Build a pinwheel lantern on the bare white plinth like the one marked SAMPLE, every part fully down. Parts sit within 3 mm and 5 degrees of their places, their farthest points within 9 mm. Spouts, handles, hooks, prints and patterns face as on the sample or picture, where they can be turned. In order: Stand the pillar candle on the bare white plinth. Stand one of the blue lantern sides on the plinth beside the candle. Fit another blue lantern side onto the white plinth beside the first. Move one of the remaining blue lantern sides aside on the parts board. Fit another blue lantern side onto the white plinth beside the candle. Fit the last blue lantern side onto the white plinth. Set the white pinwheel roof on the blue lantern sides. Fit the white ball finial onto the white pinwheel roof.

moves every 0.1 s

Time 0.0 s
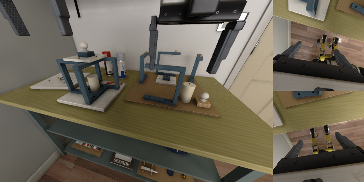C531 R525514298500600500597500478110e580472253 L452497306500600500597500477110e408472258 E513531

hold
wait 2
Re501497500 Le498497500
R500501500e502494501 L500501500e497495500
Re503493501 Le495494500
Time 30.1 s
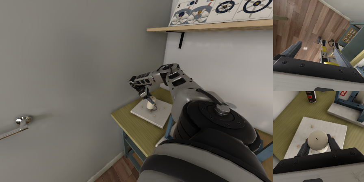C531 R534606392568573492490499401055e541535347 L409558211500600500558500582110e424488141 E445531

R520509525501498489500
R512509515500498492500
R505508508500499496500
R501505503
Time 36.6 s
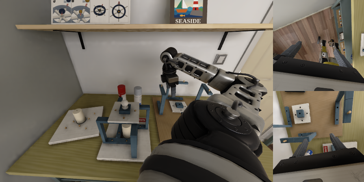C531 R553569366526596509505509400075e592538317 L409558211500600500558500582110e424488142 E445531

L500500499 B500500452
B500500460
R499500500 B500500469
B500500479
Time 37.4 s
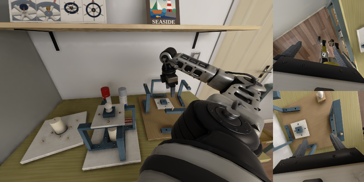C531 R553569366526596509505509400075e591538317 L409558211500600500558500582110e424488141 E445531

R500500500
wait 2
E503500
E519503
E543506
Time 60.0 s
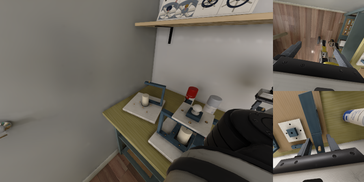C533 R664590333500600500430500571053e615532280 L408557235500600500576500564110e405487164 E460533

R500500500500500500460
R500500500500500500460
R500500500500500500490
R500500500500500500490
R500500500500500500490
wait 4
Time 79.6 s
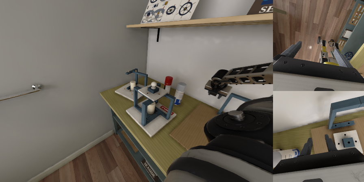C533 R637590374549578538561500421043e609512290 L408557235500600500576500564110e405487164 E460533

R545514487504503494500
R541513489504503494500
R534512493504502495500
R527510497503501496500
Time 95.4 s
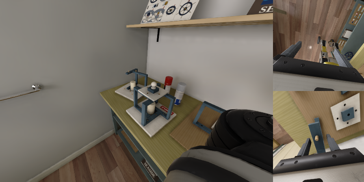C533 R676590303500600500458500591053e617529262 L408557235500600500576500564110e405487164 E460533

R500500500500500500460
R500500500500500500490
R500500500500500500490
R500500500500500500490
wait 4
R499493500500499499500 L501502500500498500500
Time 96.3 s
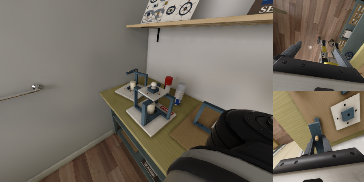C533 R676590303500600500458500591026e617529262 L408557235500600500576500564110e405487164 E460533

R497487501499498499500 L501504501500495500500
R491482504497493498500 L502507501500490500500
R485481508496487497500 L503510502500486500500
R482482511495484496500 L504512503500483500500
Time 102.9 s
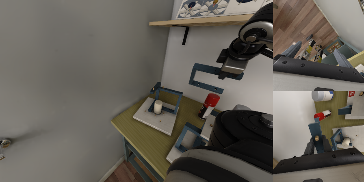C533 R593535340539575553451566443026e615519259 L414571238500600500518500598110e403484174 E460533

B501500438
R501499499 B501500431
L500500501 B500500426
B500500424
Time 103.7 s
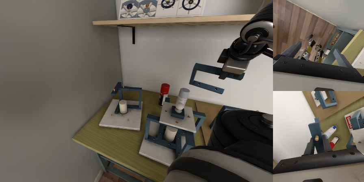C533 R593535340539575553451566443026e615519258 L414571238500600500517501598110e403484175 E460533

B500500454
R499499500 B500500466
B500500479
R498500501 L500500499
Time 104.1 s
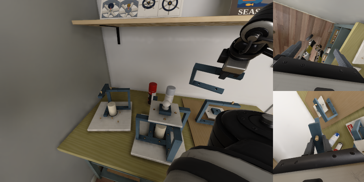C533 R593535340539575553451566443026e615519258 L414571238500600500517501598110e403484175 E460533

hold
hold
hold
hold
B500500502
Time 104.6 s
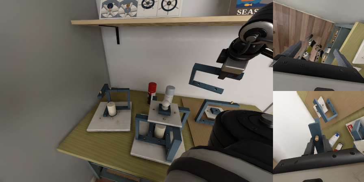C533 R593535340539575553451566443026e615519259 L414571238500600500517500598110e403484174 E460533

B500500512
B500500529
R499500500 L500500499 B500500546
B500500558
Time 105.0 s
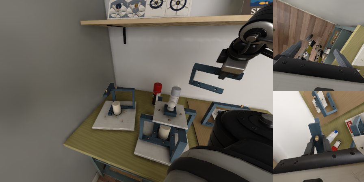C533 R593535340539575553451566443026e615519259 L414571238500600500517500598110e403484174 E460533

R498499501 B500500565
B500500565
B500500560
B500500548
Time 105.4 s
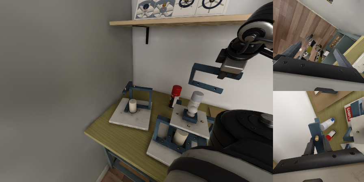C533 R592535340539575553451566443026e615518260 L414571237500600500517500598110e403484174 E460533

R501500499 B500500533
B500500515
R502500499 L500500501
hold
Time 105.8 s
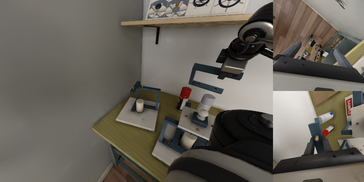C533 R593535340539575553451566443026e615519259 L414571238500600500517500598110e403484174 E460533

hold
hold
hold
Re502510507
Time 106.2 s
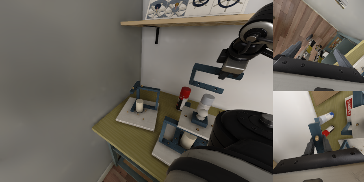C533 R593535340539575553451566443026e615519259 L414571238500600500517500598110e403484174 E460533

Re504521515
Re504526518
Re502524519
Re501523519
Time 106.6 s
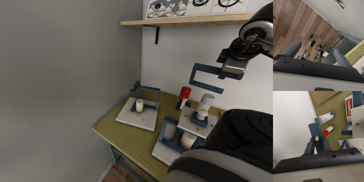C533 R593535340539575553451566443026e617528266 L414571238500600500517500598110e403484174 E460533

Re500518516
hold
hold
hold
hold
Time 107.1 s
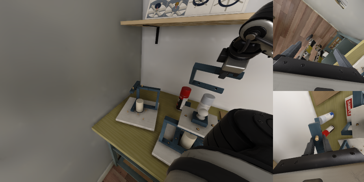C533 R593535340539575553451566443026e617532270 L414571238500600500517500598110e403484174 E460533

R498502500500498501500
R494504501499495501500e499498497
R488506503497491502500e499494495
R482510504495487503500e500489492
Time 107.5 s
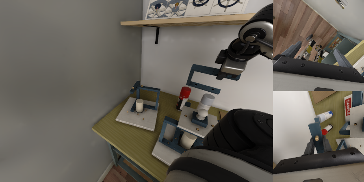C533 R590537341534577554454563438026e617532269 L414571238500600500517500598110e403484174 E460533

R479512505494485503500e500492496
R476513506494483503500e500497502
R473514508494482503500
R470515509493482503500
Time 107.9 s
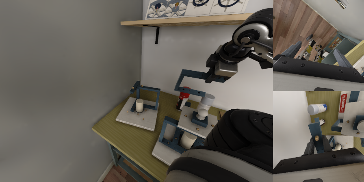C533 R580542343517583553469555423026e617529269 L414571238500600500518500598110e403484174 E460533

R465516511492483502500
R460517512492484502500
R454518513492487501500
R449519512491490501500
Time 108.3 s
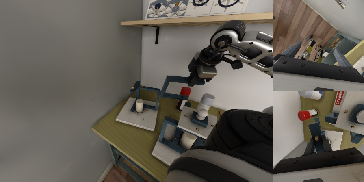C533 R563550348504590544487544411026e614527283 L414571238500600500517500598110e403484174 E460533

R447519510491494501500
R447519508491498501500
R447518505492501501500
R447519504491503501500
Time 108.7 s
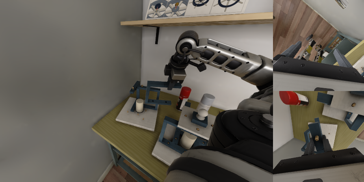C533 R541558352501595531491531406026e603528307 L414571238500600500517500598110e403484174 E460533

R448521504491504501500
R449522506491505501500e456512543
R451523511491507501500e455510537
R453523516491508501500e453510531
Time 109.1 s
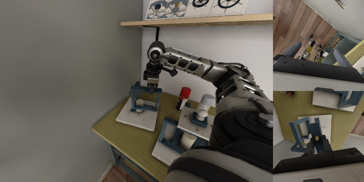C533 R519568355503598517482518403026e584534326 L414572238500600500517500598110e403484174 E460533

R456523522491508502500e455512525
R461522525491507502500e459510519
R470520525493506502500
R478517522495505502500
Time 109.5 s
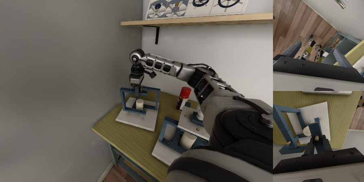C533 R503578364502600504472504404026e566538335 L414571238500600500517500598110e403484174 E460533

R487513515497503502500
R494509509498501502500
R498504504
hold
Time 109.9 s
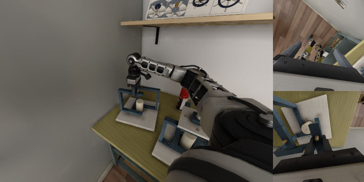C533 R499582369501600500469500405026e561540336 L414571238500600500517500598110e403484174 E460533

hold
hold
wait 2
R501502501
R501504503
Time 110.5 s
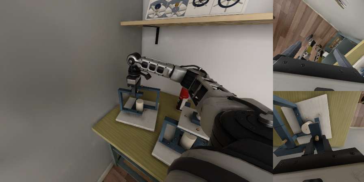C533 R499582369500600500469500405026e562540336 L414571238500600500517500598110e403484174 E460533

R501505504
R500504503
R501503502
R501502502500500500500
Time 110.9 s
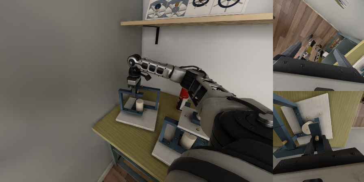C533 R499584370500600500469500405026e562540336 L414571238500600500517500598110e403484174 E460533

hold
R500502501
R500504500
R500505500
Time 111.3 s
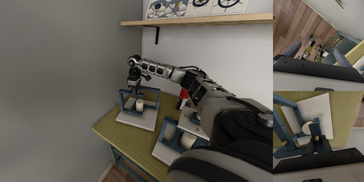C533 R499585371500600500469500405026e562541336 L414571238500600500517500598110e403484174 E460533

R500504500
hold
hold
hold
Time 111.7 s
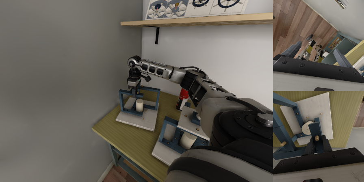C533 R499586371500600500469500405026e562541336 L414571238500600500517500598110e403484174 E460533

R500507499
R500513500
R500516500
R500517500
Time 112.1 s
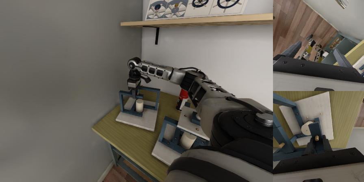C533 R499588371500600500469500405026e561542337 L414571238500600500517500598110e403484175 E460533

R500518500
hold
hold
R500510500
R500503500
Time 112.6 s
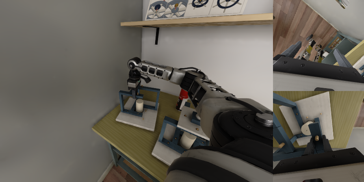C533 R499588371500600500469500405026e561542337 L414572238500600500517500598110e403484175 E460533

R500501500
hold
hold
hold
R500501500499500500519
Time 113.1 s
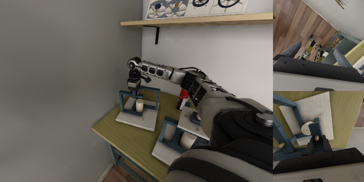C533 R499588371500600500469500405026e562542336 L414571238500600500517500598110e403484174 E460533

hold
hold
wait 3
Re501497500
Re501490501
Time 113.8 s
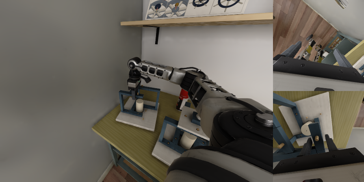C533 R499588371500600499469499405045e562541336 L414571238500600500517500598110e403484174 E460533

Re502485501
Re502483501
Re501484501
Re500487501
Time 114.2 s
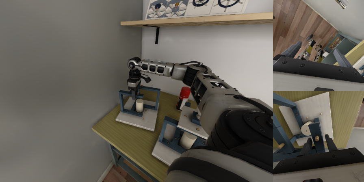C533 R499588371500600499469500405045e562534336 L414571238500600500517500598110e403484174 E460533

Re500486500 Le500499500
Re499487500
hold
hold
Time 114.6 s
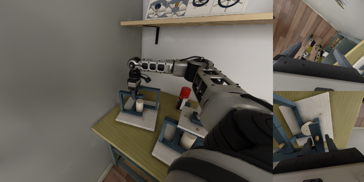C533 R499588371500600499469499405045e562530337 L414571238500600500517500598110e403484174 E460533

hold
R500494500500500500508
R501487499
R506478498
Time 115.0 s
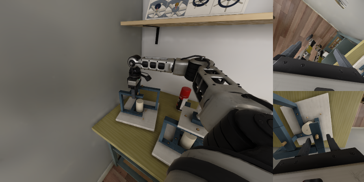C533 R500584370500600499469499405053e563529336 L414571238500600500517500598110e403484174 E460533

R514473496
R529475493500499500500
R543482490
R551489489500499500500
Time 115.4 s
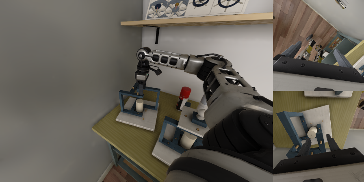C533 R514575367500600500470500405053e573527332 L414571238500600500517500598110e403484174 E460533

R552493490500499500500
R553496491
R553497492500499499500
R553498492
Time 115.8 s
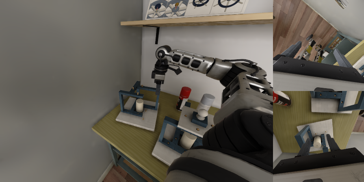C533 R536573363500600500471500404053e591530321 L414571238500600500517500598110e403484174 E460533

R553499493500499500500
R554499493
R554499493499499500500
R553499493e520511469
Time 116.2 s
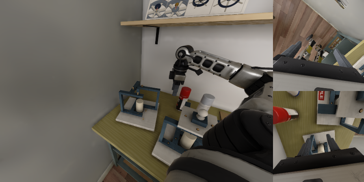C533 R556573361500600500473500404053e603533308 L414571238500600500517500598110e403484174 E460533

R553499493500499499500
R553500493
R554501493e515496471
R553501493500499500500e514487471
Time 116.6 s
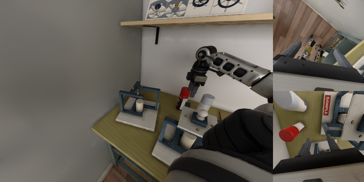C533 R582573357500600500474500404053e610536295 L414571238500600500517500598110e403484174 E460533

R553500493e512486473
R553500494
R553502494e505492482
R553503493500499500500e504489484
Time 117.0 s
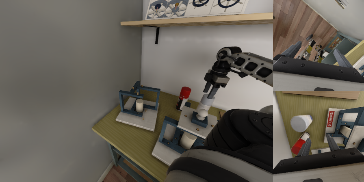C533 R605573354500600500474500403053e614531285 L414571238500600500517500598110e403484174 E460533

R553503493e503491488
R552503493500499499500e502498492
R549504494500499499500
R541505495
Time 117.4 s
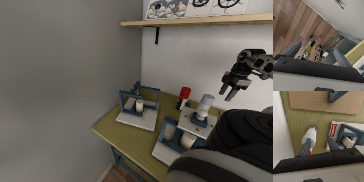C533 R624575352500600500476500403053e615529281 L414572238500600500517500598110e403484174 E460533

R532504496500499500500
R522502497
R513501498
R506500499
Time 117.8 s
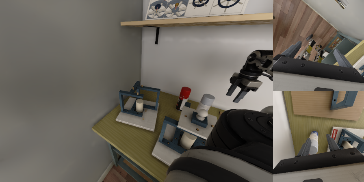C533 R635576350500600500477500403053e615529282 L414572238500600500517500598110e403484174 E460533

hold
hold
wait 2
B500500495
B500500483
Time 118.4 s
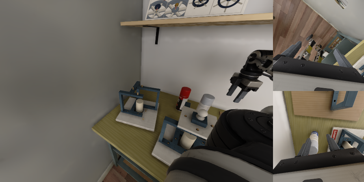C533 R635576350500600500477500403053e615529281 L414572238500600500517500598110e403484175 E460533

B500500466
R501501499 L501500501 B500500449
R502501499 B500500438
B500500434
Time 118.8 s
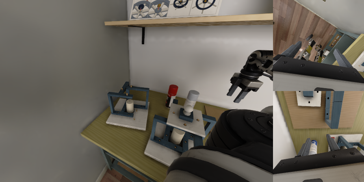C533 R635576350500600500477500403053e615529281 L414572238500600500517500598110e403484175 E460533

B500500436
B500500444
B500500457
B500500474
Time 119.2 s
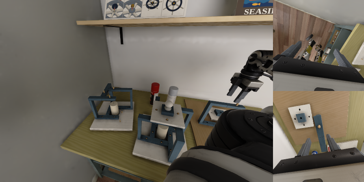C533 R635576350500600500477500403053e615529281 L414572238500600500517500598110e403484175 E460533

R499499501
R498499501 L499500499
hold
hold
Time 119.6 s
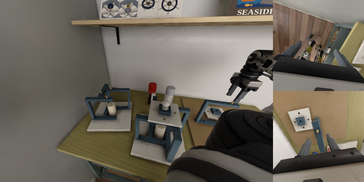C533 R635576350500600500477500403053e615529282 L414572238500600500517500598110e403484174 E460533

hold
R500505501
R499510501
R498518501
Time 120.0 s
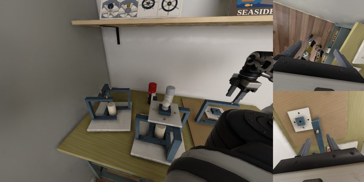C533 R635578351500600500477500403053e615529282 L414572238500600500517500598110e403484174 E460533

R498524501
R499525501
R500522501
R500516500
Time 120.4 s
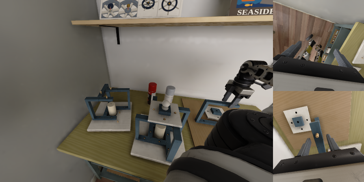C533 R634587351500600500477500403053e615531282 L414571238500600500517500598110e403484174 E460533

R500510500
hold
hold
R500500500
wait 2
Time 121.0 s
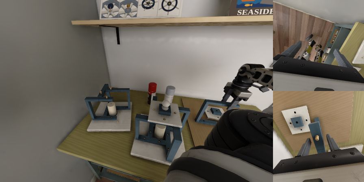C533 R634590351500600500477500403053e615532282 L414572238500600500517500598110e403484174 E460533

R500500500500500500460
R500500500500500500460
R500500500500500500460
R500500500500500500474
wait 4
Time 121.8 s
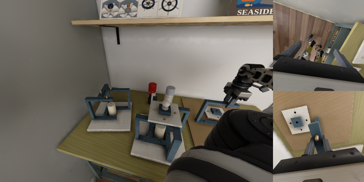C533 R634590351500600500477500403026e615532282 L414572238500600500517500598110e403484174 E460533

R499494501
R495487502e500500500
R481483508e499500503
R467483514
